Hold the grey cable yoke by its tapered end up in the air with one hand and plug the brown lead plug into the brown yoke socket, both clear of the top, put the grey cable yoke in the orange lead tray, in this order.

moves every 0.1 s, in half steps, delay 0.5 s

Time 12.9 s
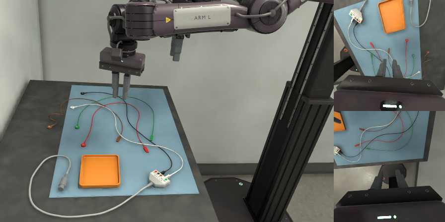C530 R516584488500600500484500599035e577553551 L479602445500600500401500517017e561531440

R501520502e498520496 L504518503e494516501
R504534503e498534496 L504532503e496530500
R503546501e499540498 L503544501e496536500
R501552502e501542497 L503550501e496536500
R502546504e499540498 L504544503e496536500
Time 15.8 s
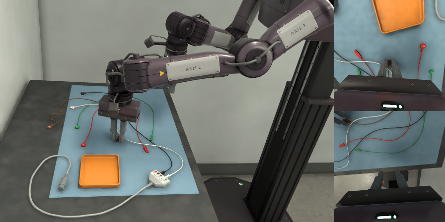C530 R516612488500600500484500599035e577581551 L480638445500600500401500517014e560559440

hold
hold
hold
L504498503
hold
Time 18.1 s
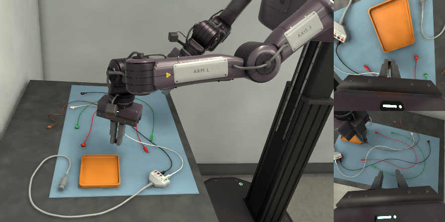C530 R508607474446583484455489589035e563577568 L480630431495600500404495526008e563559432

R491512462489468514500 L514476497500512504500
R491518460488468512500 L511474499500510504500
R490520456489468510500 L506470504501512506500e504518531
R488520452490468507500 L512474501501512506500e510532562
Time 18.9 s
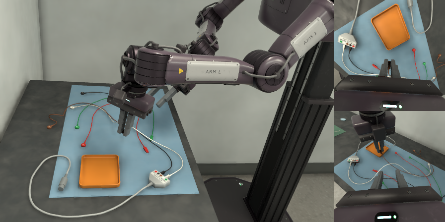C530 R502610457439561449427482567035e554571574 L484620429487599502410487541008e568564430

R485494469 L509488500
hold
hold
L502496504
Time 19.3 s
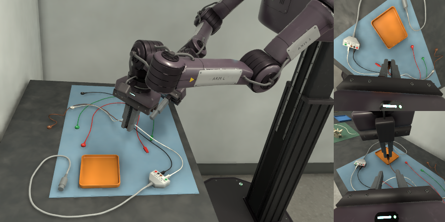C530 R496614444448555435417483552035e552570567 L487616428484599504414484548008e570569443

hold
hold
R495502489500498500493
R489506481502498499500
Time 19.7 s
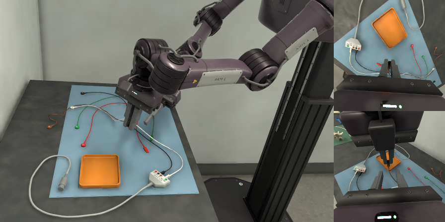C530 R494613438448555434416483551035e550569559 L488614428483598504415483551008e570570448

R489504478
R492502484
R496500491499498498500
R498498496
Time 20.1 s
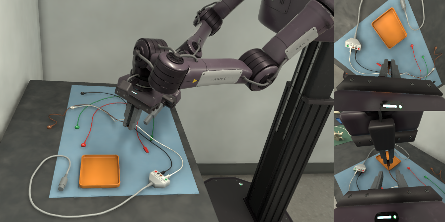C530 R493614437449555434416483551035e550569559 L488614428483598504415483551008e570570448

R500498500500500500500
hold
hold
R502498504502500499500
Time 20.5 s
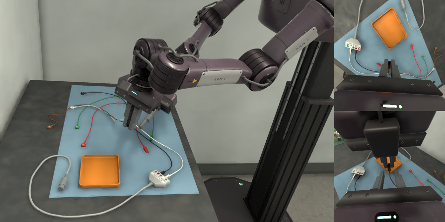C530 R491615433450556434415483550028e550567553 L488614428483598504415483551008e570570448

R500498504502502499472
hold
hold
hold
hold
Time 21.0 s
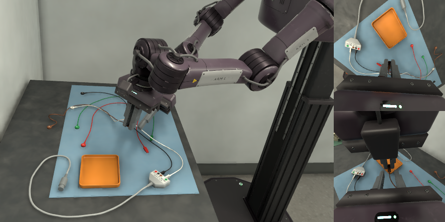C530 R490615432450556434415483550028e549567552 L488614428483598504415483551008e570570448

hold
hold
hold
hold
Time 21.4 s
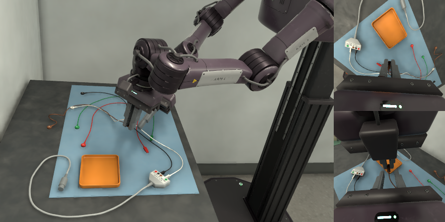C530 R490615433450557435415483550028e549567552 L488614428483598504415483551008e570570448

hold
L504496503500500500524
hold
hold
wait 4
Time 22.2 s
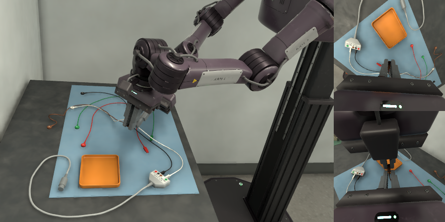C530 R490615433450557435415483550007e549567552 L488614428483598504415483550008e570570448

hold
hold
hold
L500486496
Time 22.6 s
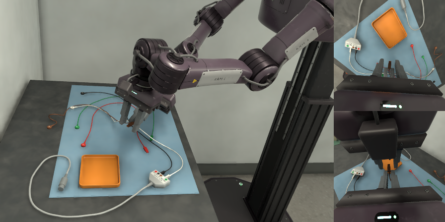C530 R490615433450557435415483551007e549567552 L488614428483598504415483550032e570570448

L496472482
L503470461499504498500e487488500
L524480435496512493500e496496493
L544502425495518489500e507504479
L554532432494520487500e524514462
L555558440494518487500e542522449
L552570448494516487500e546520440
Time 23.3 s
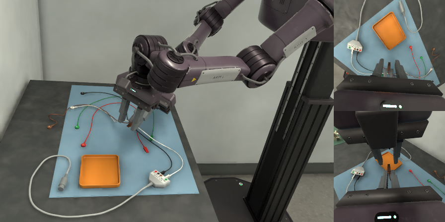C530 R490615433450557435415483550007e549567552 L487611425483598504416483551032e568568449

L543568457495514489500e539510439
L534556465496512493500
L523536480498508496500
L513514494
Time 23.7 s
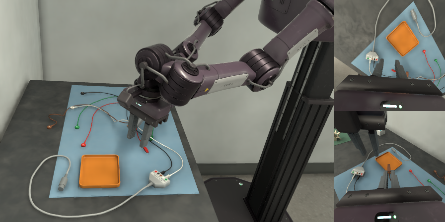C530 R490615433450557435415483550007e549567552 L496615409492600503422492562032e570570446

hold
hold
hold
hold
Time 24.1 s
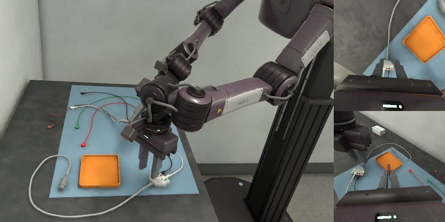C530 R490615432450557435415483550007e549567552 L504629399500600500428500570032e579573435

L501496502
L499496503
hold
hold
hold
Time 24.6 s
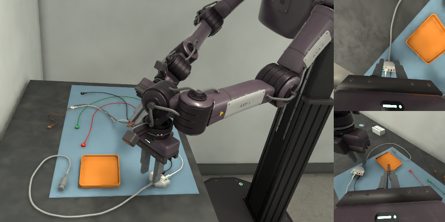C530 R490615433450557435415483551007e549567552 L505630399500600500429500570032e580573433

L504506503
L504516503500502500500
L506520504499502498500
L505520502
L504522503
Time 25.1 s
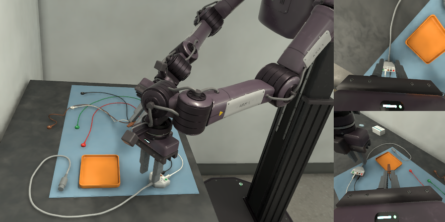C530 R490615433450557435415483550007e549567552 L505630399500600500429500570032e580573433

L504522503
L504516503
L502510504
L502504504
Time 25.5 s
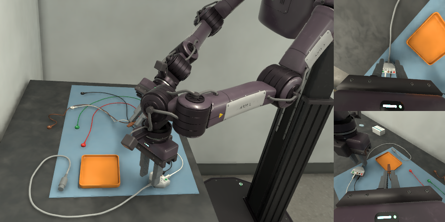C530 R490615433450557435415483550007e549567552 L505634399500600500429500571032e581573431

hold
hold
L503496501500500500468
hold
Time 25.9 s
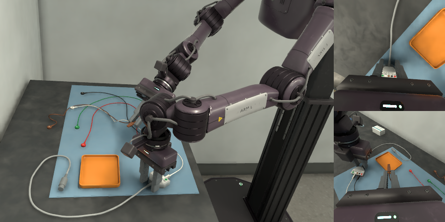C530 R490615433450557435415483550007e549567552 L505639399501600500429500571032e582573429

hold
hold
hold
hold
hold
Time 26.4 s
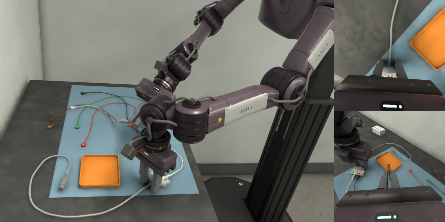C530 R490615433450557435415483550007e549567552 L505639399501600500429500571032e583573428

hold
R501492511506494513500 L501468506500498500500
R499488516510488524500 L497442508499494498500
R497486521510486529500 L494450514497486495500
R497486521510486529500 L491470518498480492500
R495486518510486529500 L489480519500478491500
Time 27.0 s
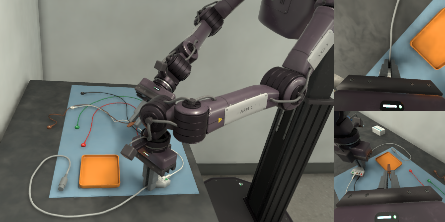C530 R490615433450557435415483550007e549567552 L505639399501600500429500571007e583573428

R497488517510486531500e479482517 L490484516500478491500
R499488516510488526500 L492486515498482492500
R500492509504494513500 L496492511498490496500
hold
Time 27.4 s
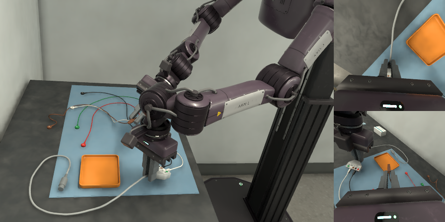C530 R490614435446553434416468543007e547566556 L504631400502600499425502567009e580573433

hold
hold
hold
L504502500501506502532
